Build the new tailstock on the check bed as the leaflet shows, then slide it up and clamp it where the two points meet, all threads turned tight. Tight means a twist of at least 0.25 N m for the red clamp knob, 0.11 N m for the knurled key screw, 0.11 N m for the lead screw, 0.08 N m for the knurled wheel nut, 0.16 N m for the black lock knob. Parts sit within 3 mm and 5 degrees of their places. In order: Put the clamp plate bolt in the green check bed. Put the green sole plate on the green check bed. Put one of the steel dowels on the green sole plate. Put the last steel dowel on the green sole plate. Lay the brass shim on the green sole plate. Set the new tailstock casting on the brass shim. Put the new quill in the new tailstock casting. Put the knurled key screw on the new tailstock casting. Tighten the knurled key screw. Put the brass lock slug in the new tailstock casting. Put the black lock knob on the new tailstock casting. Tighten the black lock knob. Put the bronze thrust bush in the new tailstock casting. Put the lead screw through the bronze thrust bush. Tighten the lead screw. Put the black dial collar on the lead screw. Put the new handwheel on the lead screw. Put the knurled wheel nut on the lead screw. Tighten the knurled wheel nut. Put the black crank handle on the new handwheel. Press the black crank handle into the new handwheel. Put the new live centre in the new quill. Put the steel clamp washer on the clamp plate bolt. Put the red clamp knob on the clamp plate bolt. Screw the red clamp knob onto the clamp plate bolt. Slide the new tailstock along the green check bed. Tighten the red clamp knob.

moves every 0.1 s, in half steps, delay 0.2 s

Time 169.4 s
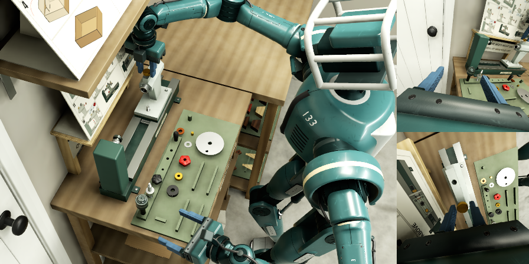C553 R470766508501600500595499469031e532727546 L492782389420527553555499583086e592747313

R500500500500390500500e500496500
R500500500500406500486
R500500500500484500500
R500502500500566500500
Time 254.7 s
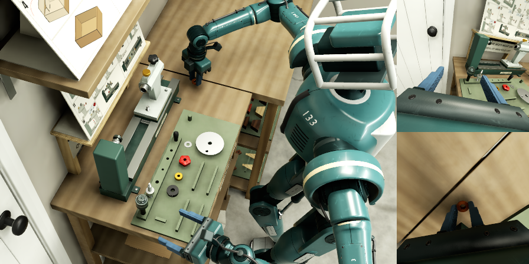C553 R510824554500600497564497423026e580752577 L492782389420527553555499583086e592747313

R479462479450534507500
R474458477448532506500
R471456478446530502500
R468454477445530500500e496502500
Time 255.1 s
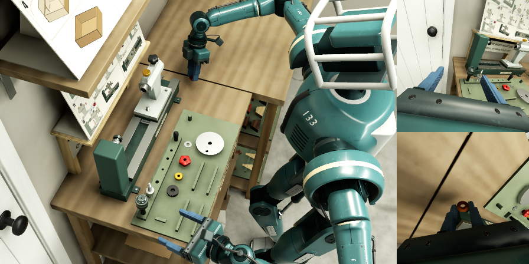C553 R506815550491594467547475416026e584748579 L492782389420527553555499583086e592747313

R466452473446528496500e492508497
R463448475445524494500e486518493
R460448474444522492500
R458446475443520490500
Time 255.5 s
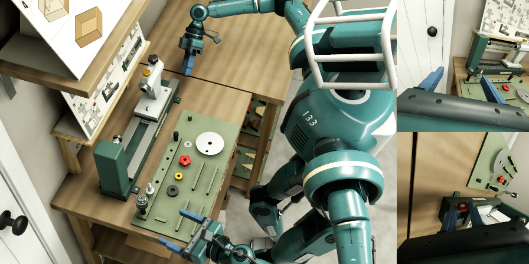C553 R499805545480573435528441424026e584748579 L492782389420527553555499583086e592747313

R456444476442516489500
R454442477441514487500
R453438477441510487500e460548470
R453438479444508488500e457558462
